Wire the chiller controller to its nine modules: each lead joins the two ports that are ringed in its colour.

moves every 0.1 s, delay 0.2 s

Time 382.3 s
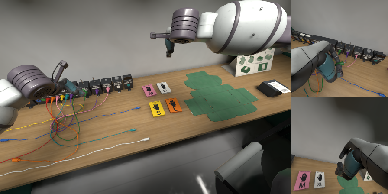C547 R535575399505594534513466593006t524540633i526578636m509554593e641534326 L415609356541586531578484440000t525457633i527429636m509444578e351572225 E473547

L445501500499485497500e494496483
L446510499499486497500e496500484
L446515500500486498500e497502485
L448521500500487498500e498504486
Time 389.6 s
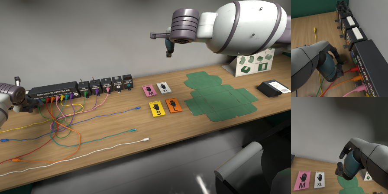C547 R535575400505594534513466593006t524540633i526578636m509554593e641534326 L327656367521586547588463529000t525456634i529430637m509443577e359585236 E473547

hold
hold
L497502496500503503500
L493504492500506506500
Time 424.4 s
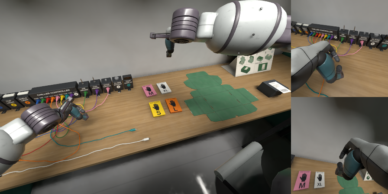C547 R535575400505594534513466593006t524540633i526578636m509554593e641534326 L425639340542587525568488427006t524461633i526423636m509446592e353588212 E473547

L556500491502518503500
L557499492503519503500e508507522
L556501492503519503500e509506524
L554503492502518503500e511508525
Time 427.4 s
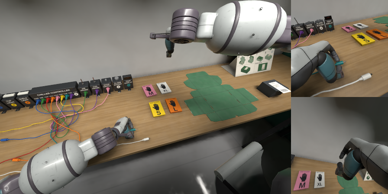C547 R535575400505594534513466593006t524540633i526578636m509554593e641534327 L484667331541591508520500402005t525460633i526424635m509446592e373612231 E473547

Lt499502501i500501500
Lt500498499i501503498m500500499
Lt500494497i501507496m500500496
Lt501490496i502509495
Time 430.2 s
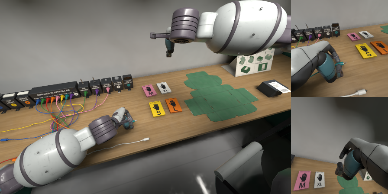C547 R535575400505594534513466593006t524540633i526578636m509554593e641534326 L483648338543589514539495408000t524457633i527429636m509444578e376610241 E473547

L498480524498481497500t502492496i502508496e520505525
L498481524498480497500t501491496i501509495e522504526
L499482525498480497500t502490496i502510495
L499487525497481496500
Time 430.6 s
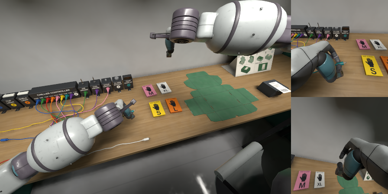C547 R535575399505594534513466593006t524540633i526578636m509554593e641534326 L482639348543587522562489422000t525457633i527429635m509444578e383612250 E473547

L498489526498481496500t502489495i502510495
L498492527498481497500e525504523
L498496527499481497500e526504523
L498499529499480497500e527504522
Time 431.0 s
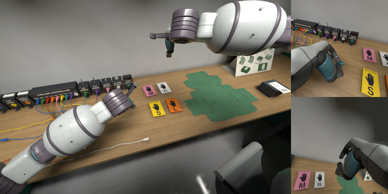C547 R535575400505594534513466593006t524540633i526578636m509554593e641534326 L481634359542586531579482442000t525457633i527430635m509444578e393614260 E473547

L498505529500480496500e529507519
L499508531500481496500e530506518
L498514531501481496500e531508516
L498517533501481497500e532507515
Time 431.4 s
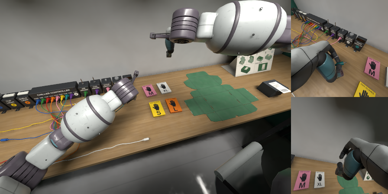C547 R535575400505594534513466593006t524540633i526578636m509554593e641534326 L480634371537584540591477466000t525457633i527430635m509444578e405616268 E473547

L498521533501480497500e533507515
L498523534501480496500e534505515
L498525533500481496500e535504515
L497526533499481496500e536501516
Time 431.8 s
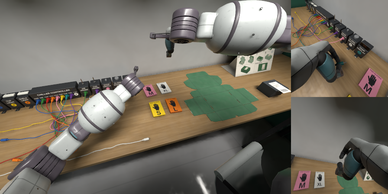C547 R535575400505594534513466593006t524540633i526578636m509554593e641534326 L479641385529582550595471491000t525457633i527430635m509444578e418619274 E473547

L496528531496482496500e536496519
L495530529494483495500e529486524
L494526528493484495500e521474528
L494517523493488496500e514470527
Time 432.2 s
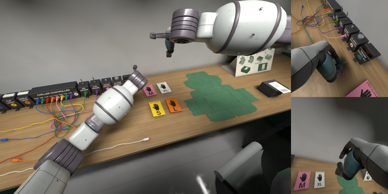C547 R535575399505594534513466593006t524540633i526578636m509554593e641534326 L477653398521582552592465517000t525457633i527430635m509444578e432617282 E473547

L495505517495492497500e508472522
L496500511497496498500e502480514
L498499507e499486509
L499500504t502491496i502509496e497491506
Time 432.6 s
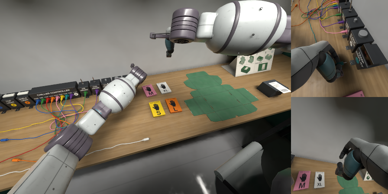C547 R535575400505594534513466593006t524540633i526578636m509554593e641534326 L475659407518586548586463535000t525457633i527430635m509444578e436606291 E473547

L499499503t501494498i501506498e496492504
Lt501495498i500505498e495493503
hold
Le497496502
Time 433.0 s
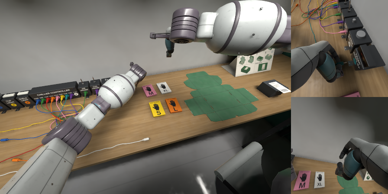C547 R535575399505594534513466593006t524540633i526578636m509554593e641534326 L474659408518586548586463535000t525457633i528429636m509444578e434602293 E473547

hold
hold
hold
L499500505e502494503
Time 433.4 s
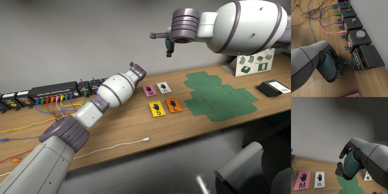C547 R535575399505594534513466593006t524540633i526578636m509554593e641534326 L474658408518586548586463535000t525457633i527429636m509444578e433601293 E473547

L498499510e503489507
L497499514e504486509
L497501513501500500500e504487508
L497499512e503487507
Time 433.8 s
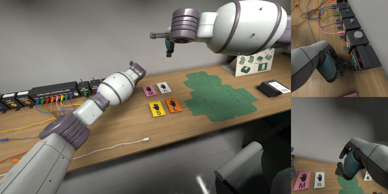C547 R535575399505594534513466593006t524540633i526578636m509554593e641534326 L473659412518586548586463535000t525457633i527429636m509444578e435598296 E473547

L498498509e503488506
L499500506e503490506
L499499506e502490505
Le501494503
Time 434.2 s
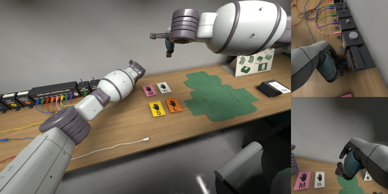C547 R535575400505594534513466593006t524540633i526578636m509554593e641534326 L473658416518585549586462534000t525457633i527429636m509444578e436593298 E473547

hold
hold
hold
hold
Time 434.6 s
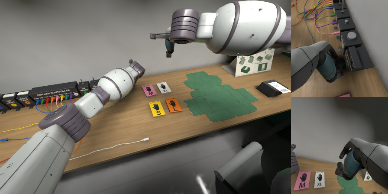C547 R535575400505594534513466593006t524540633i526578636m509554593e641534326 L472659417518585549586462534000t525457633i527429636m509444578e436592299 E473547

L500500501t502491497i502508496m500501501
L499500502t502487494i502512493e499494503
L499500504m500500501e500490505
L498500505t503485493i503514492e501490505
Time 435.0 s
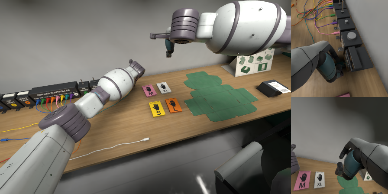C547 R535575400505594534513466593006t524540633i526578636m509554593e641534326 L472659417518585549586462534000t525456633i527429636m509445579e436591300 E473547

Lt504483491i504516491
Lt504480489i504519489m500500499
Lt505478488i505521487
Lt505476486i505523485
